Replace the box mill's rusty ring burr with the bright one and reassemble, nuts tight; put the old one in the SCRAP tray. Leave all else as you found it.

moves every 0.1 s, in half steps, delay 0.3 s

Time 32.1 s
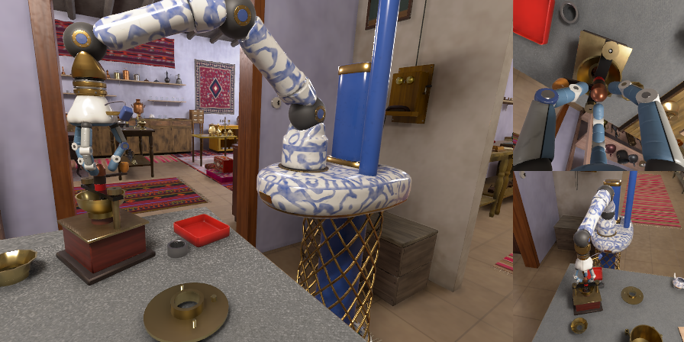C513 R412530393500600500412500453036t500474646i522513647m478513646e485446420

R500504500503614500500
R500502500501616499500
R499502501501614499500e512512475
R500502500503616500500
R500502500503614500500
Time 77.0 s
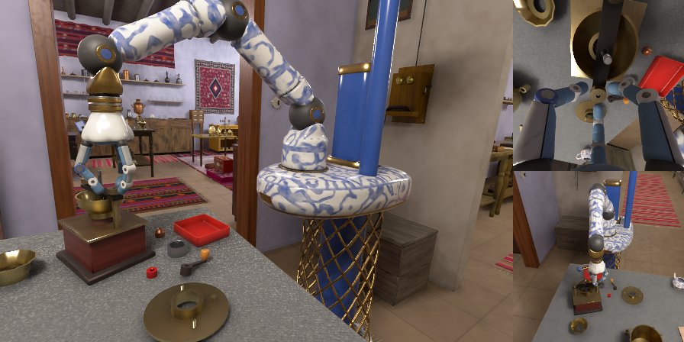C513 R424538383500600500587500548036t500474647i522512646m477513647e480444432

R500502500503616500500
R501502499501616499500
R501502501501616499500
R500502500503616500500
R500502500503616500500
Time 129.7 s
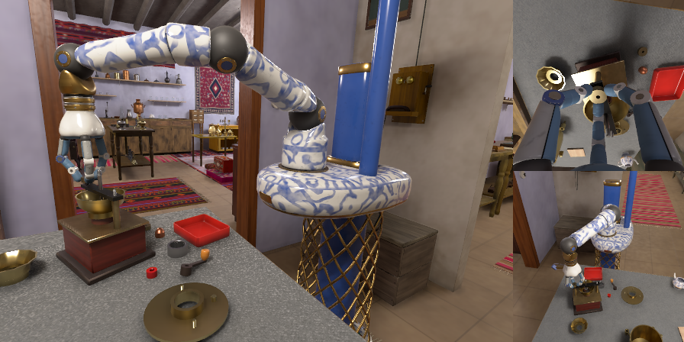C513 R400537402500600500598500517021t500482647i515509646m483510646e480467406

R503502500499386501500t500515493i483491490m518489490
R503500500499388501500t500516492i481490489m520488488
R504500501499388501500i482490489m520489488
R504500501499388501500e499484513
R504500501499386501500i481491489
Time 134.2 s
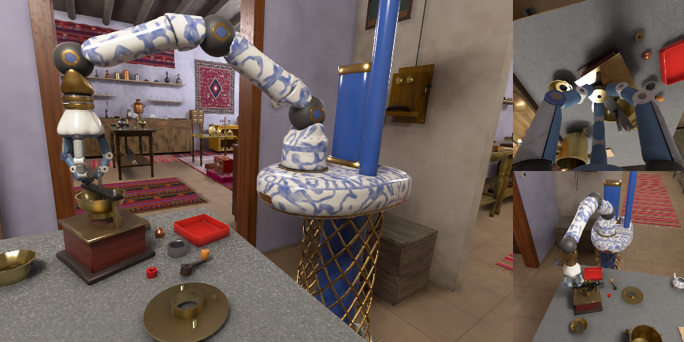C513 R399537402500600500599500483022t500482646i517511646m483510647e471454432

R500498500499438501500
R500496500499442501500i482490490
R500498500500472500500
hold
hold
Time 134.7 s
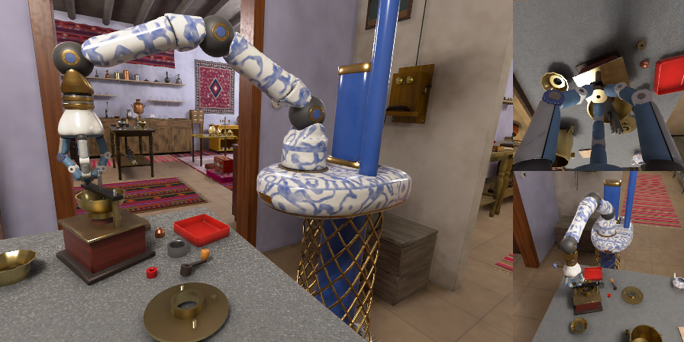C513 R399537402500600500599500514020t500483646i516509645m484509646e471454434

R500500500
R500488500
R499476504500504500500
R490468532500524500500
R477472560500546500500
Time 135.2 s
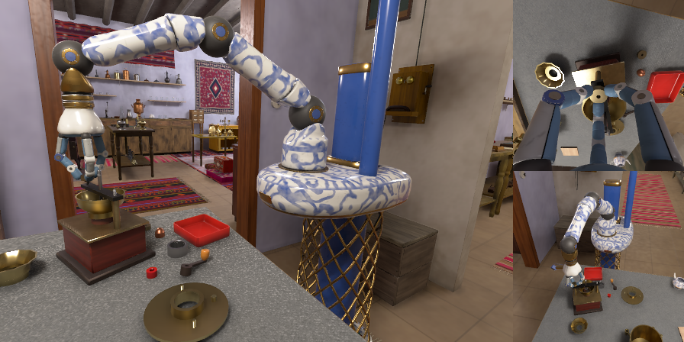C513 R399536401500600500598500521020t500483646i516509645m484509646e471454434

R467510584500564500500
R467556589501576499500e480520519
R473596571501580499500e475534507
R482616546501580499500e473546497
R491628527503580500500
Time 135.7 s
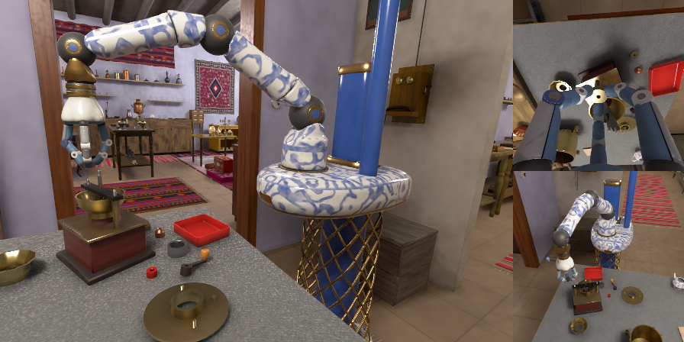C513 R394534416500600500598500482020t500483646i516509645m484509646e469454439

R496630516503580500500
R499620507501574501500
R499606504501564501500
R500576500500540500500
R500548500t500511495i487492493m515491492
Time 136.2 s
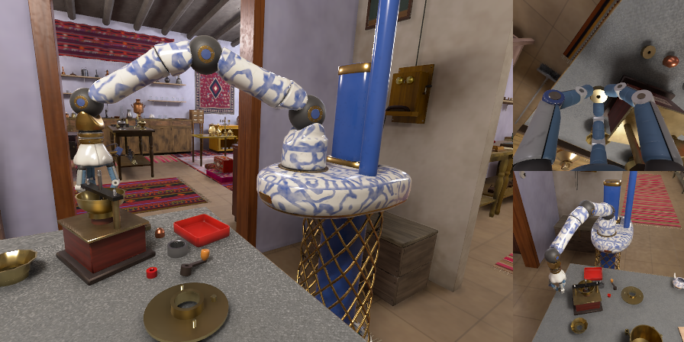C513 R391565426501600500560500420020t500483646i516509645m484509646e461470437

R500522500t500504498i495497498m505497498
Rt500499500i501500500m499500500
Rt500499500i501501500m499501500
R500504500500500500500t500498500i501501500m499501500
Rt500498500i501501500m498501500
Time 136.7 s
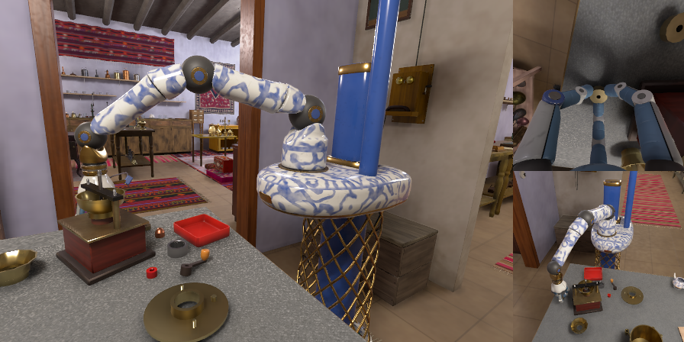C513 R390580426500600500539500408022t500482646i517510646m483510646e459477436

Rt500494500i505503500m495503500
Rt500492500i506504500m494503500
Ri505503500
hold
hold
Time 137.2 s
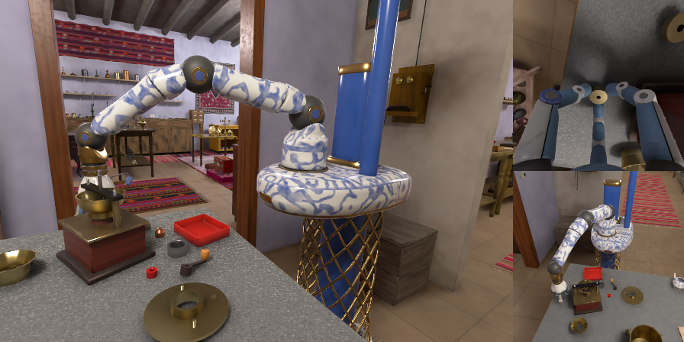C513 R390580426500600500539500408032t500477646i520512646m479512646e459477436

hold
R500484500
R500460500500502500500t500496500i503502500m497502500
R501424499500514500500m496502500
R503394494500528500500m497502500
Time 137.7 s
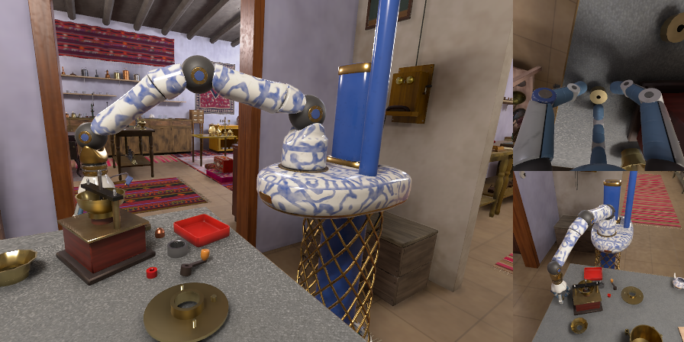C513 R390579426500600500539500408040t500472646i524514646m476514646e459476436

R508378488501540499500
R510372480501550499500e540436480
R517374470501554499500
R525380455501552499500
R537394436501552499500
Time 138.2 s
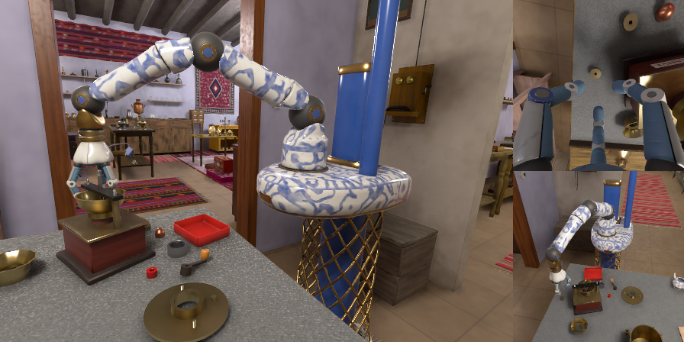C513 R392550423499600500510500401048t500468646i527516646m472516647e467459434

R547414419501552496500
R556442403501552496500
R559472397501550499500
R551522414501542499500
R537564439501528499500
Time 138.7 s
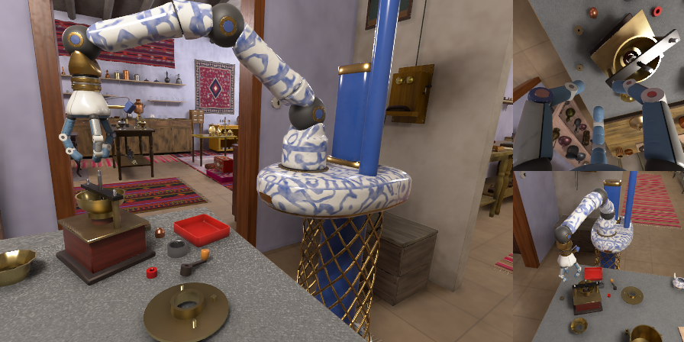C513 R403524405500600500461500408048t500468646i527516646m472516647e480448425

R516570471499514499500
R505552491e498514485
R500530500
R500514500500500500500
R500506500
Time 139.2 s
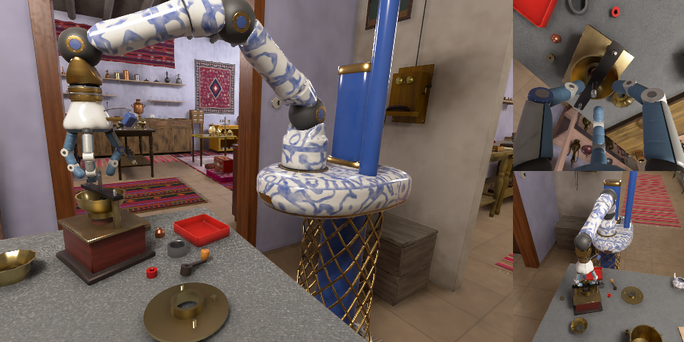C513 R411535391500600500441500419048t500468646i527516646m472516647e484450416

hold
hold
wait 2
R500512500
R500524500
R500528500
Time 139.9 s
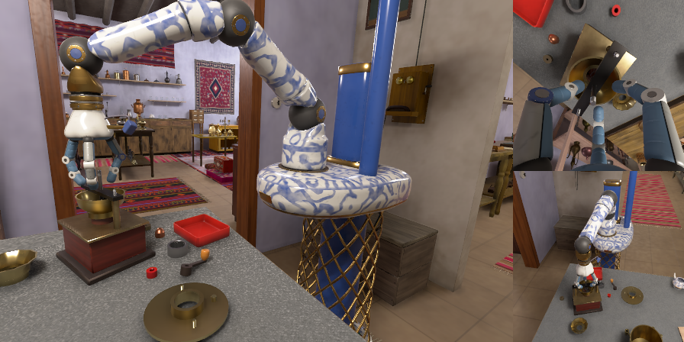C513 R411537391500600500441500419048t500468646i527516646m472516647e484451415

R500526500
R500516500
hold
R500502500
Rt500504500i497498500m504498500
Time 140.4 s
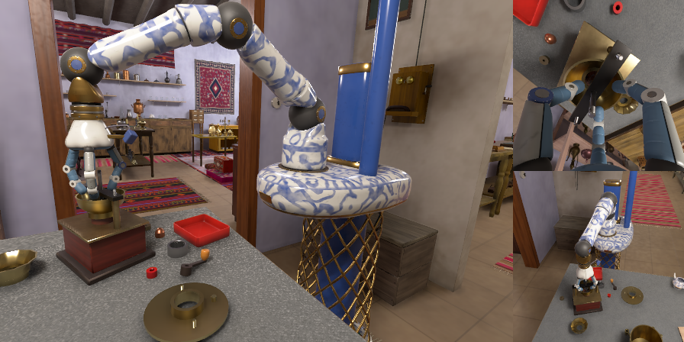C513 R411542390500600500441500419048t500468646i527516646m472516647e482453415

hold
Rt500504500m504498500
Rt500504500i497498500m504497500
Rt500504500m504497500
Rt500501500i497498500m504497500
Rt500498500i497498500m504498500
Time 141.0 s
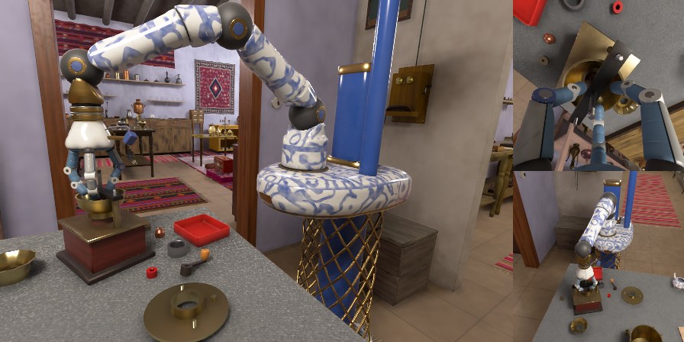C513 R411542390500600500441500419039t500473646i524514646m477514647e482453415

Ri497498500m504498500
Ri497498500m504498500
Ri497498500m504498500
Ri497498500m504497500
Ri497498500m505497500
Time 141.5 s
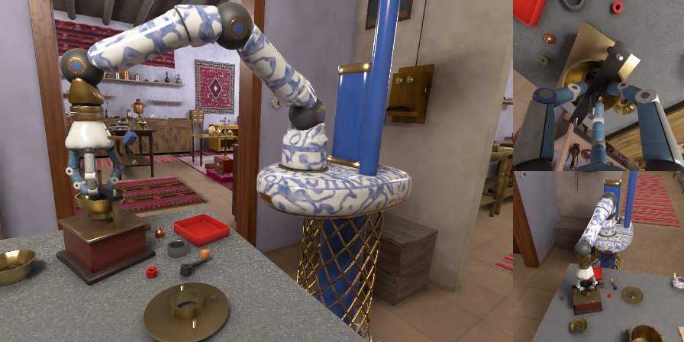C513 R411542390500600500441500419031t500472646i520511646m483510647e482453415

Ri497498500m500500499
Ri497498500
Ri497498500
Ri496498500m499500500
Ri496498500
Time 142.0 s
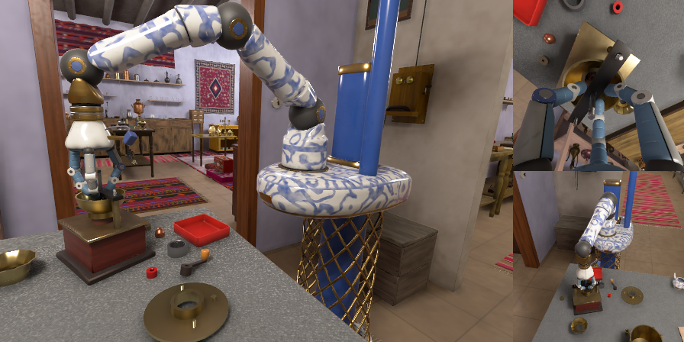C513 R411542390500600500441500419026t500472646i515509646m486509646e482453415

Ri496497500m499500501
Ri496497500
Ri495496499
Ri495496499
Ri495496499
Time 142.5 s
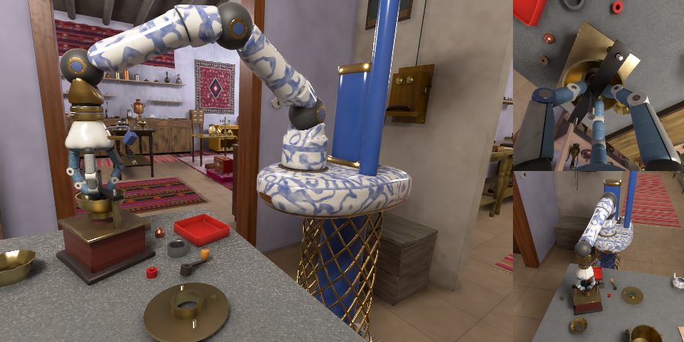C513 R411542390500600500441500419024t500471646i511507647m484509647e482453415

Ri495495499
Rt500502500i497496498m503498499
Rt500507498i491493494m510495496
Rt500512496i486489489m515492492
Rt500513495i485488488m514492491
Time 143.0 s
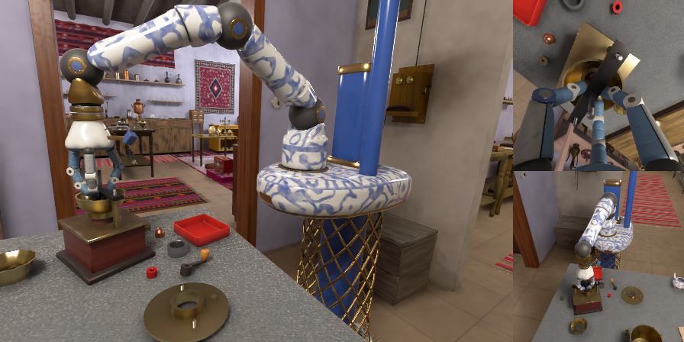C513 R411542390500600500441500419022t500471647i507507648m485509647e482453415

Rt500514495i487488490m510492494
Ri488488491m510493494
hold
hold
R500486500
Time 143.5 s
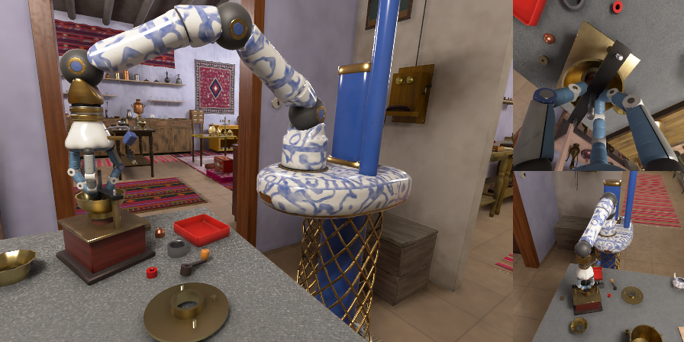C513 R410542390500600500441500419014t500473646i504506645m492506644e482453415

R500468500
R501456501
R500454500i489488491
R500454500
R500452503500498500500
